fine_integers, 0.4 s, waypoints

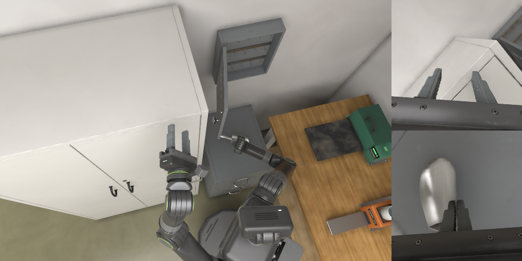R 312 -533 69, 8 -32 -94, -26 91 -33, 3. L 459 -88 1126, 54 -84 -8, -57 -30 -76, 50. Camera 267 154 1938, 17 -31 -93, -86 -51 1
31152,-53322,6946,-4240,30285,-5177,298,45897,-8779,112594,13405,-18128,20706,5012

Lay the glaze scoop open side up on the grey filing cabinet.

31211,-53241,5261,-4164,30268,-5203,0,45949,-8753,112540,13412,-18123,20702,5012
